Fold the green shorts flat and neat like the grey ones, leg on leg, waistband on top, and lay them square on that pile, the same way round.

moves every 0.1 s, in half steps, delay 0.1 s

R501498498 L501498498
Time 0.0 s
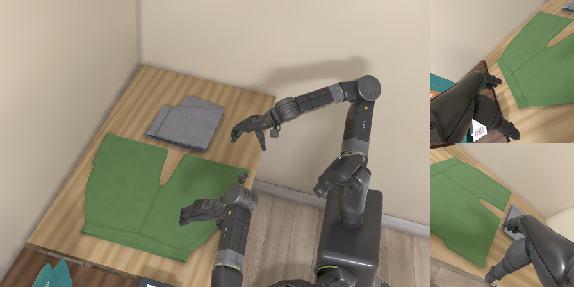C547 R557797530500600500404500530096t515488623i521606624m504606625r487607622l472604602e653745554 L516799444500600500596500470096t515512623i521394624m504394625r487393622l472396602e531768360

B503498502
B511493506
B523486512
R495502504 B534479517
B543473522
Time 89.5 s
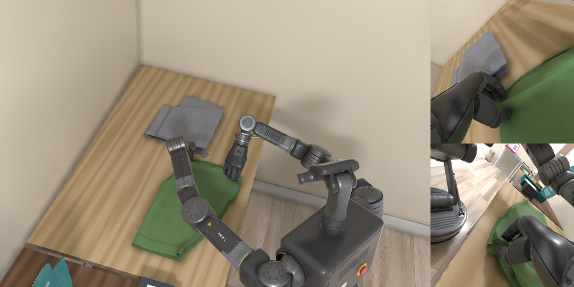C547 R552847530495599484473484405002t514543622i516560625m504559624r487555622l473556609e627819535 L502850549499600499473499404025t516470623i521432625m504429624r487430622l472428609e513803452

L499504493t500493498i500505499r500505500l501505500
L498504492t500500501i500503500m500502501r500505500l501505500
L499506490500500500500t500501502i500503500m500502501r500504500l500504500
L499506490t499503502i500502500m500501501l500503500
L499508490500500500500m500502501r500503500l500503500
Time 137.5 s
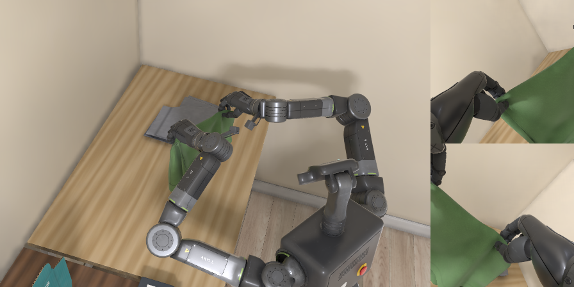C547 R532770540464589528430454555000t521547621i520563627m504558626r487552622l473553609e642751534 L495769506469589533562546436002t517457622i520440627m504442626r487447622l472448609e489778415

R497492533501482503500t500530481 L519492511501482503500
R498492531501484503500e514514508 L519492511502484501500
R498494529499484502500t500531481 L519494511500484500500
R498494529499486502500 L518494508500484500500
R497496526500486500500i499469487r500499500 L517494510502486501500
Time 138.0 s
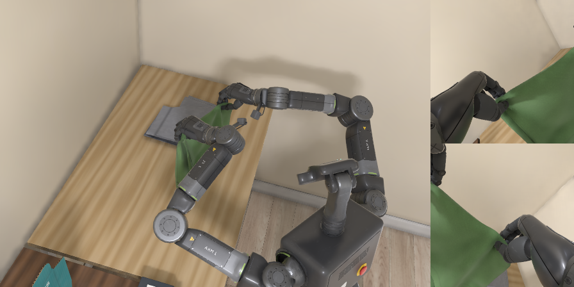C547 R531769548459588523423453544000t522548621i520563627m503557626r487552622l473553609e646756537 L499768509463588529570547446002t516457622i520440627m504442626r487447622l472448609e493775424

R498496524500488500500l500499500 L516498509502486501500
R497496517500490500500t500531480i499468486m502487493 L512498507499490502500
R501496507r500499500
L502496497500498500500
hold
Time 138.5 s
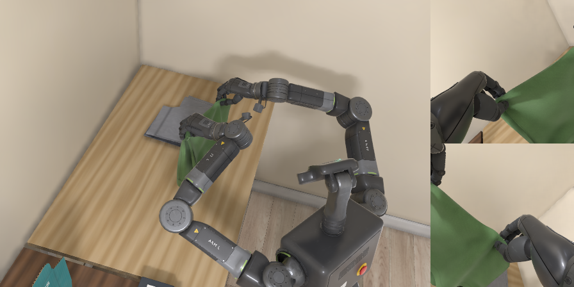C547 R530769553458589519420454537000t522547621i521563627m504557625r487550622l473552609e646759538 L502768511460588526574547452002t516457622i520440627m504442626r487447622l472448609e496772430

hold
hold
hold
hold
R501496498
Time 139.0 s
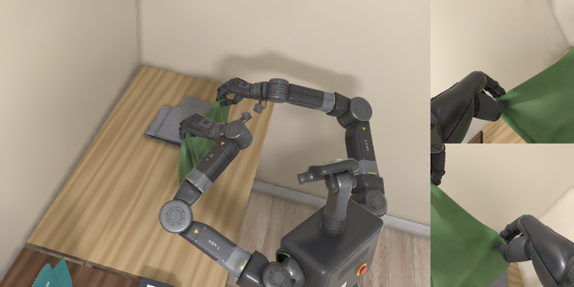C547 R530769553458589519420453538000t522547621i521563627m504557625r487550622l473552609e647759538 L502768511461588526574547452002t516457622i520440627m504442626r487447622l472448609e496772430

hold
hold
hold
hold
hold
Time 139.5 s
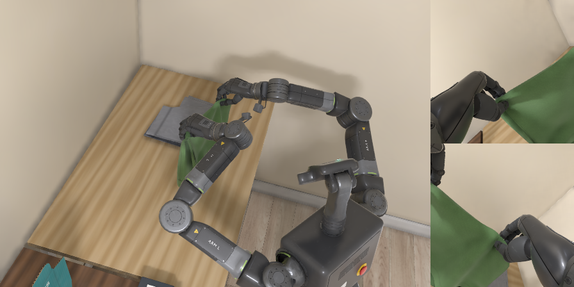C547 R530769553458589519420453538000t522547621i521563627m504557625r487550622l473552609e646759538 L502768511461588526574547452002t516457622i520440627m504442626r487447622l472448609e496772430

hold
hold
hold
hold
hold
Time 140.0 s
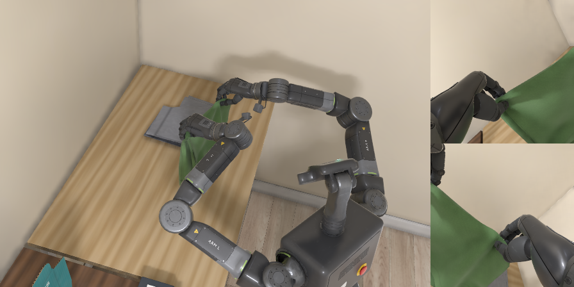C547 R530769553458589519420453538000t522547621i521563627m504557625r487550622l473552609e646759538 L502768511461588526574547452002t516457622i520440627m504442626r487447622l472448609e496772430

hold
hold
hold
hold
hold
hold
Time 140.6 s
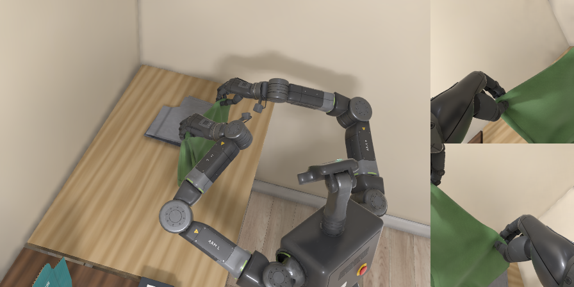C547 R530769553458589519420453538000t522547621i521563627m504557625r487550622l473552609e646759538 L502768511461588526574547452002t516457622i520440627m504442626r487447622l472448609e496772430

hold
hold
hold
B503498501
B509493505
B519487510
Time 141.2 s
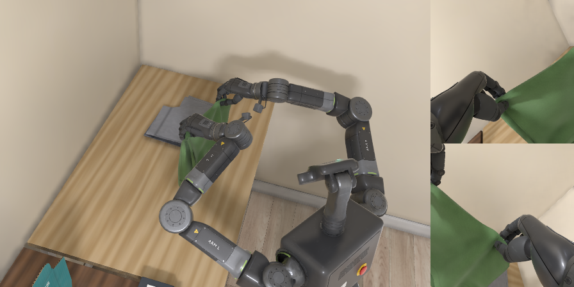C547 R530768553458588519420453537000t522547621i521563627m504557625r487550622l473552609e646759538 L502768511461588526574547452002t516457622i520440627m504442626r487447622l472448609e496772430

B528480515
B537474519
B544469523
R502498504499500502500m501487494 B549466525
B553463527
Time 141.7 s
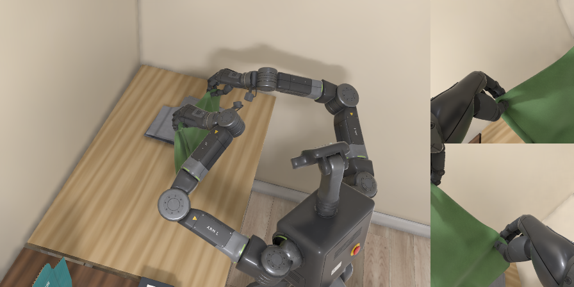C547 R518769569457589516417454532000t522547621i521563627m504557625r487550622l473552609e633759566 L493768525459588523577547457002t516457622i520440627m504442626r487447622l472448609e493772446

B556462529
B555463529
B553464528
B550465526
B545469523
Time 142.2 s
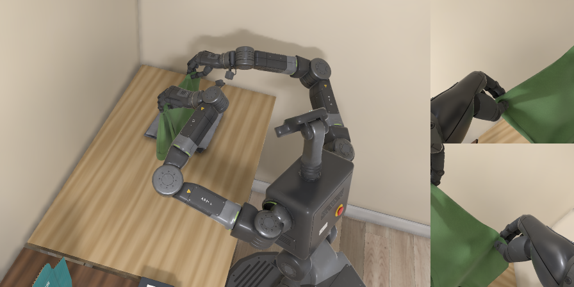C547 R500769591455588512415453524000t523547621i521563627m504557626r487550622l473552609e618759595 L479768545457588519581547465002t516457622i520440627m504442626r487447622l472448609e487772463

B539473520
B530479515
B521485511
B511492506
L502494492
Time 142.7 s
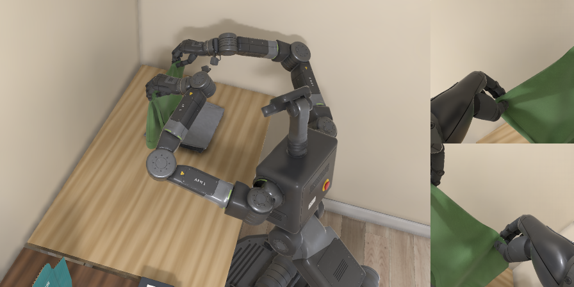C547 R486769605454588509414453519000t523547621i521563627m504557626r487550622l473552609e603759617 L469769558456588516583547470002t516457622i520440627m504442626r487447622l472448609e482772477

hold
hold
hold
hold
R501498498 L500498500
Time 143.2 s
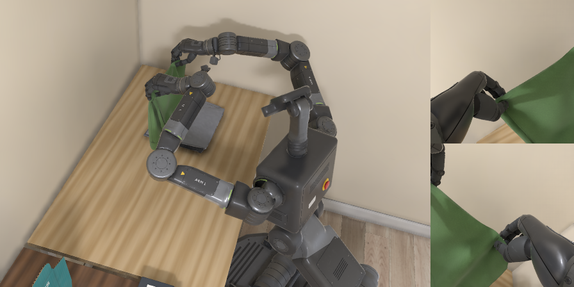C547 R486768605454588509414453518000t523547621i521563627m504556626r487550622l473552609e603759618 L468768557456588516583547470002t516457622i520440627m504442626r487447622l472448609e481772478

R503494495
hold
hold
hold
hold
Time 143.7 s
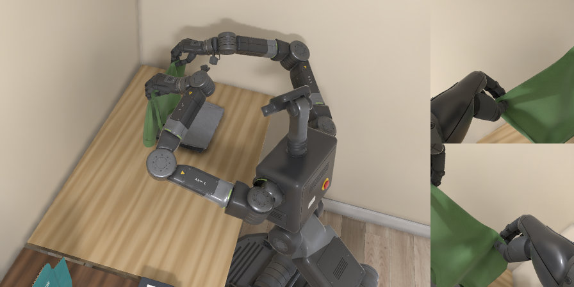C547 R486768605454588509414453518000t523547621i521563627m504556626r487550622l473552609e603759618 L468768558456588516583547470002t516457622i520440627m504442626r487447622l472448609e481772478

hold
L502496497
hold
hold
hold
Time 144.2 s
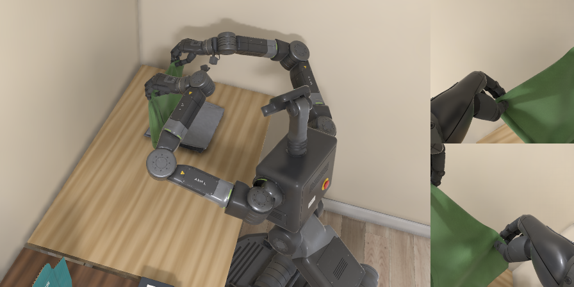C547 R486768605454588509414453518000t523547621i521563627m504556626r487550622l473552609e602759618 L468768558456588516583547470002t516457622i520440627m504442626r487447622l472448609e481772478

hold
hold
hold
hold
hold
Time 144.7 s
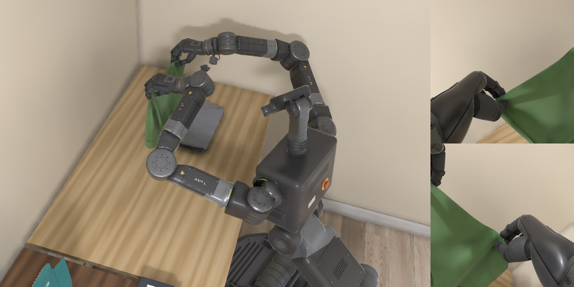C547 R486768605454588509414453518000t523547621i521563627m504556626r487550622l473552609e602759618 L468768558456588516583547470002t516457622i520440627m504442626r487447622l472448609e481772478

hold
hold
hold
hold
hold
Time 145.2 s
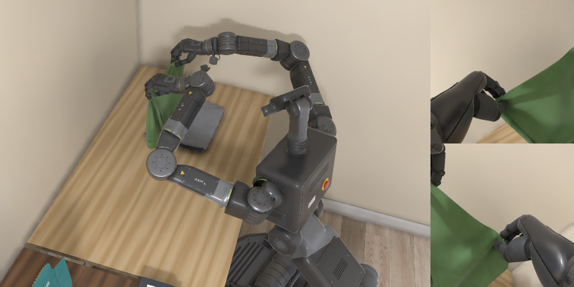C547 R486768605454588509414453518000t523547621i521563627m504556626r487550622l473552609e602759618 L468768558456588516583547470002t516457622i520440627m504442626r487447622l472448609e481772478

hold
hold
hold
hold
hold
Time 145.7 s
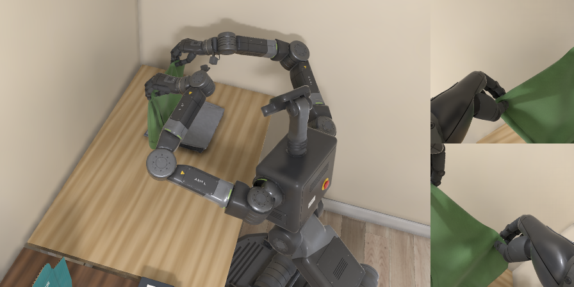C547 R486768605454588509414453518000t523547621i521563627m504556626r487550622l473552609e602759618 L468768558456588516583547470002t516457622i520440627m504442626r487447622l472448609e481772478

hold
hold
hold
hold
hold
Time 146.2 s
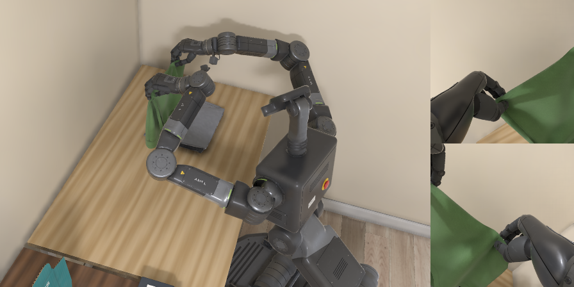C547 R486768605454588509414453518000t523547621i521563627m504556626r487550622l473552609e602759618 L468768558456588516583547470002t516457622i520440627m504442626r487447622l472448609e481772478

hold
hold
hold
hold
hold
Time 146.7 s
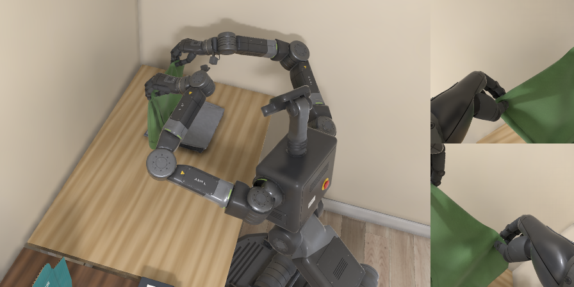C547 R486768605454588509414453518000t523547621i521563627m504556626r487550622l473552609e602759618 L468768558456588516583547470002t516457622i520440627m504442626r487447622l472448609e481772478

hold
hold
hold
hold
hold
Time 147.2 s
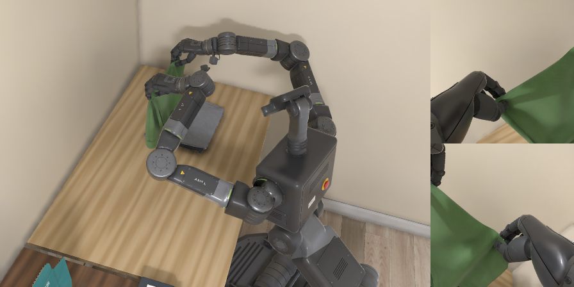C547 R486768605454588509414453518000t523547621i521563627m504556626r487550622l473552609e602759618 L468768558456588516583547470002t516457622i520440627m504442626r487447622l472448609e481772478

hold
hold
hold
R500496509 L501498507
R496496519502500501500 L497498517
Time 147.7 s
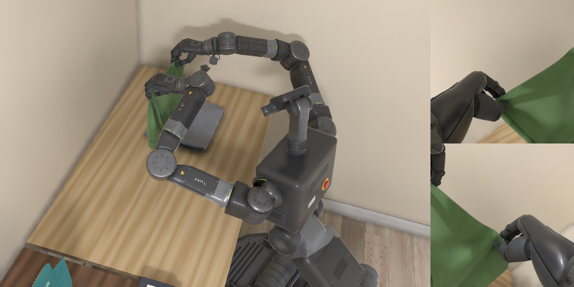C547 R486768605454588509414453518000t523547621i521563627m504556626r487550622l473552609e602759618 L468768558456588516583547470002t516457622i520440627m504442626r487447622l472448609e482772478

R495498529501500503500 L496498528501500503500
R494498531 L495498529501498503500
R492496535501498503500 L494498531501498503500
R489496535 L493496533501498503500
R488498537502500504500 L489498535
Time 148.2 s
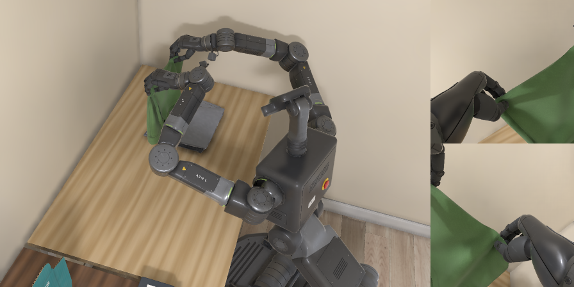C547 R484768612453588509414452517000t523547621i521563627m504556626r487550622l473552609e602761618 L467768565455588516583548471002t516457622i520440627m504442626r487447622l472448609e483772483

R487498539502500505500 L488498537502500505500
R486498540502498505500 L485500538502498505500
R484500539502498505500 L485500538503498506500
R483500538502498505500 L484500537
R478500538502500505500e480508495 L482500536503498506500
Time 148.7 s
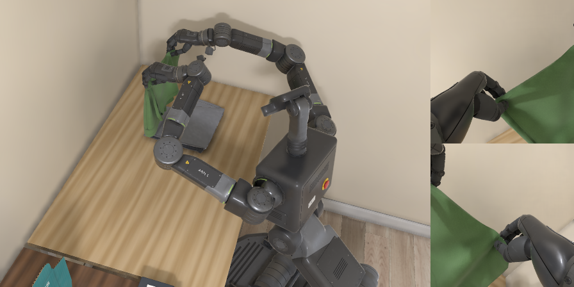C547 R480769623450586509415449516000t523548621i521563627m504556626r487550622l473552609e599765619 L463769575452586516581551472002t516457622i520440627m504442626r487447622l472448609e486772490

R477498537502500505500 L480500535503498506500
R478498536501500507500 L480500535503498506500
R478502536501498507500 L478502534503498506500e515496522
R477502533502498508500 L478502531503498506500e514496520
R476502530 L477502528503498506500e513504521
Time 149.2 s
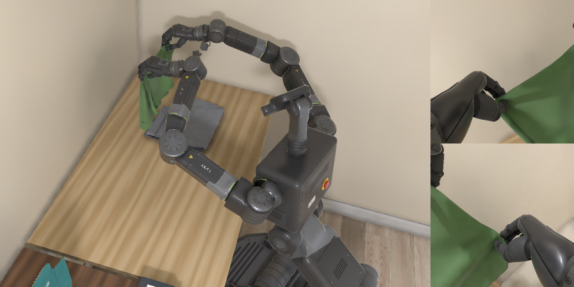C547 R474770633445583509418445514000t523548621i521563627m504556626r487550622l473552609e594768618 L458770585447583516579555474002t516457622i520440627m504441626r487447622l472448609e490771497

R475504527501500507500 L476504526503498506500
R474510526501500507500 L475510525502500508500
R473510524502498508500 L474512522502500508500
R474512522502498508500 L475514520502498508500
R476514518502500508500 L476514518503498506500
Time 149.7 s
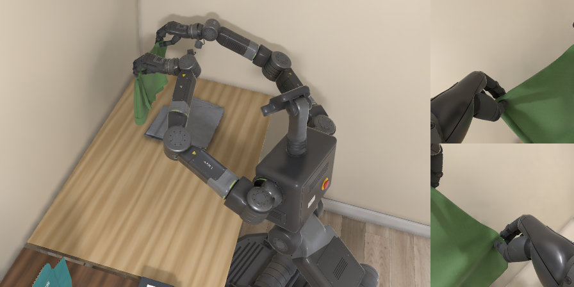C547 R466772642440580509421440512000t523548621i521563627m504556626r487550622l473552609e584774615 L451772593442580517576560476002t516457622i520440627m504441626r487447622l472448609e494773503

R477514517501500507500 L478514515503498506500
R479510513501500507500 L479514513503500506500
R482512511502500505500 L481512510503500506500
R486510508502500505500 L484510507502500505500
R491504504 L492506502
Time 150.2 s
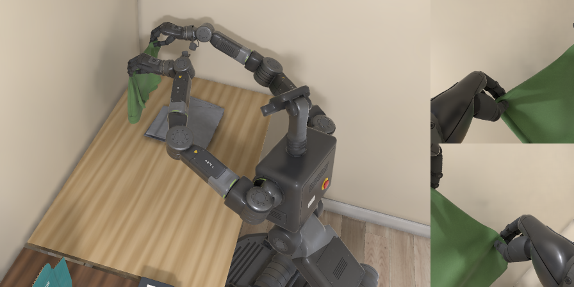C547 R460776646436576509425435512000t523548621i521563627m504557626r487550622l473552609e577778611 L445776598438576518573565478002t516457622i520440627m504441626r487447622l472448609e495776506

R498498499
hold
hold
L500496496
hold
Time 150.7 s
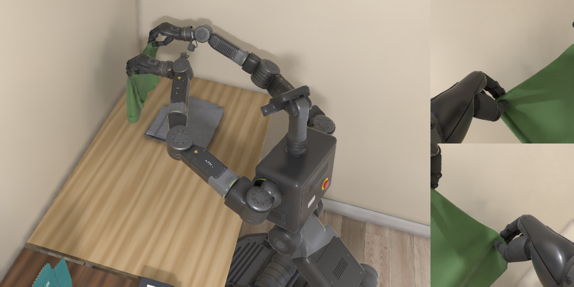C547 R459777647435576509425435511000t523548621i521563627m504557626r487550622l473552609e576778610 L444777599437576518572565478002t516457622i520440627m504441626r487447622l472448609e495777506

hold
hold
hold
hold
hold
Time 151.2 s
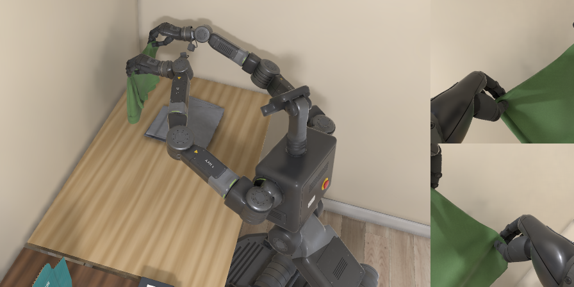C547 R459777647435576509425435512000t523548621i521563627m504557626r487550622l473552609e576778610 L444777599437576518572565478002t516457622i520440627m504441626r487447622l472448609e495777506

hold
hold
hold
hold
hold
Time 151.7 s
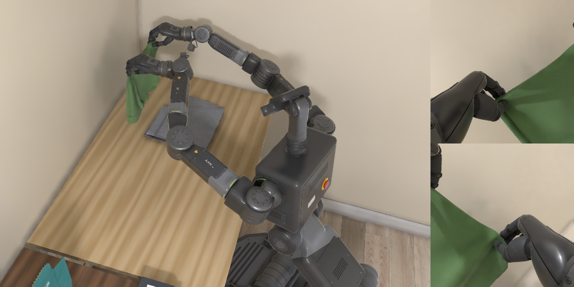C547 R459777647435576509425435512000t523548621i521563627m504557626r487550622l473552609e576778610 L444777599437576518572565478002t516457622i520440627m504441626r487447622l472448609e495777506

hold
hold
hold
hold
hold
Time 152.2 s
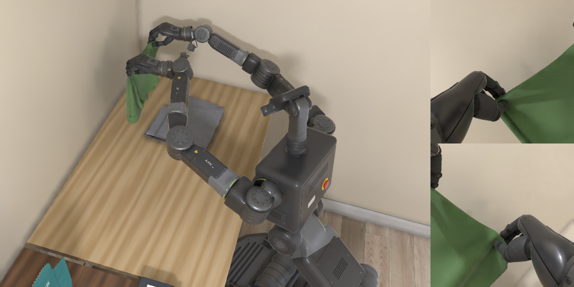C547 R459777647435576509425435512000t523548621i521563627m504557626r487550622l473552609e576778610 L444777599437576518572565478002t516457622i520440627m504441626r487447622l472448609e495777506

hold
hold
hold
hold
hold
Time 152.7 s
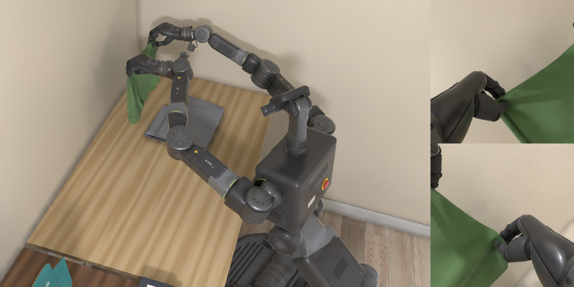C547 R459777647435576509425435512000t523548621i521563627m504557626r487550622l473552609e576778610 L444777599437576518572565478002t516457622i520440627m504441626r487447622l472448609e495777506

hold
hold
hold
hold
hold
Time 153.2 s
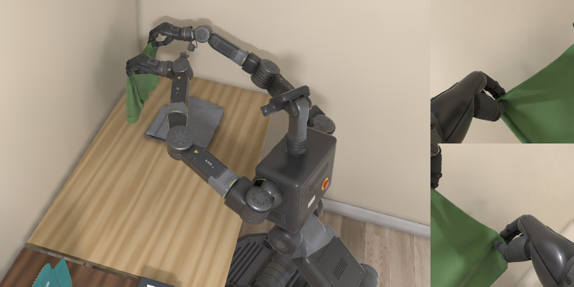C547 R459777647435576509425435512000t523548621i521563627m504557626r487550622l473552609e576778610 L444777599437576518572565478002t516457622i520440627m504441626r487447622l472448609e495777506

hold
hold
hold
hold
hold
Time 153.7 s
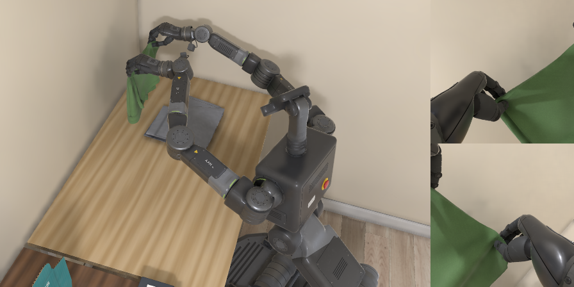C547 R459777647435576509425435512000t523548621i521563627m504557626r487550622l473552609e576778610 L444777599437576518572565478002t516457622i520440627m504441626r487447622l472448609e495777506

hold
hold
hold
hold
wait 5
R503502495 L500502496
